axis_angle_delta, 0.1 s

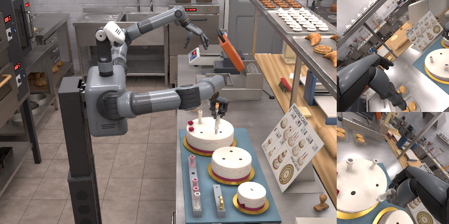R 584 91 245, -1 -1 -100, 86 51 -1, 15, tips 17 29 124, 25 60 124, 6 61 125, -13 42 57. L 545 512 480, 0 0 -100, -96 27 0, 96, tips 17 13 122, 29 -106 123, 6 -107 125, -18 -107 121. Base. Camera 148 -1612 1138, 10 89 -45, 99 -12 -2

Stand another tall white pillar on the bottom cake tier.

right position: 2.6 4.0 0.3; rotation: -0.14 -0.69 0.71 0.7; gripper: 0.0; thumb: 0.1 1.2 -0.3; index: 0.0 -0.4 -0.1; middle: 0.0 -0.7 -0.3; ring: 0.0 0.0 0.0
left position: 0.0 0.0 0.0; rotation: -0.91 0.39 -0.11 0.1
base: 0.0 0.0 0.0
